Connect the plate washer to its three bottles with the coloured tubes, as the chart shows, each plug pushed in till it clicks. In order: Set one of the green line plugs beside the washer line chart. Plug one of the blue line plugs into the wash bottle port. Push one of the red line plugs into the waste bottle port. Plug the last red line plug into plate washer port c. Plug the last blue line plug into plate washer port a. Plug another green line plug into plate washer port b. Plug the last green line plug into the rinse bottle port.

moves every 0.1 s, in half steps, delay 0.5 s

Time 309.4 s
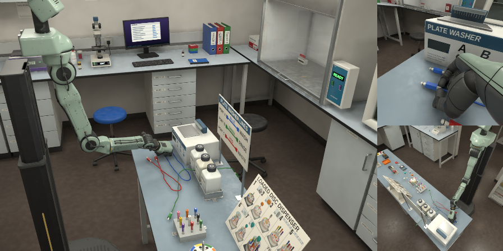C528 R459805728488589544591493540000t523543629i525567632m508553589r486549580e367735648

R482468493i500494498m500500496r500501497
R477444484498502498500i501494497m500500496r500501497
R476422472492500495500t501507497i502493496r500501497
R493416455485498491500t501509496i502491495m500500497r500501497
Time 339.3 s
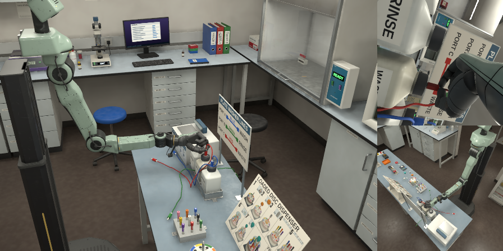C528 R525751652577520439564477573000t519547629i525566631m509553582r487549574e378733645

R498514498t506510495i502488493m500500498r500501498
R498504498
R500500496t507511495i503487493m500500498
R500500496
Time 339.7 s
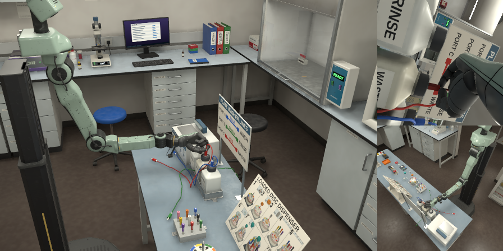C528 R525752653577519439564476573000t517548628i525567632m509553582r487549573e379733645

R498500498t506512494i503486492r500500499
hold
Rt504513493i501485491m500501498r500501498
Rt505514492i503485490
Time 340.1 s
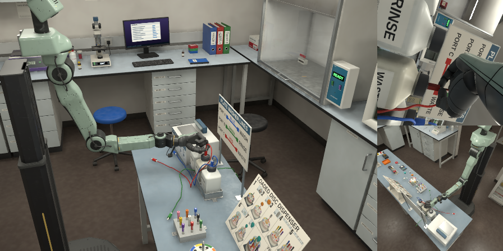C528 R525752653577520439564477573000t517548628i524566632m509553580r487551571e378733645

hold
hold
R500498500
R500492500
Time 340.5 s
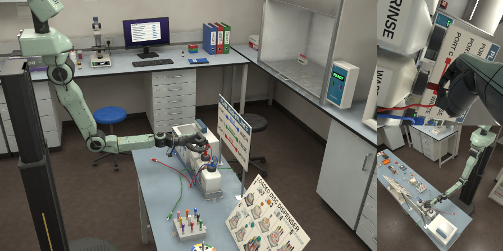C528 R524751652577520439564477573000t519548628i525566632m509553579r487551570e378733645

R500482500
R498476500
R498474500
R498480500t504513493i501487492m500500499r499500499
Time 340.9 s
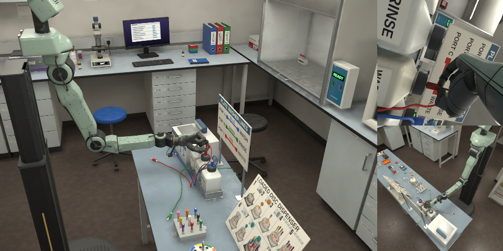C528 R525751652577520439564477573000t520548628i526566632m509554577r487552568e378733645

Rt504508496i500491495
R502498500t503505498i500494497
Rt504503499i501495498m500500502r500499501
Ri501495497m500499503r501499503
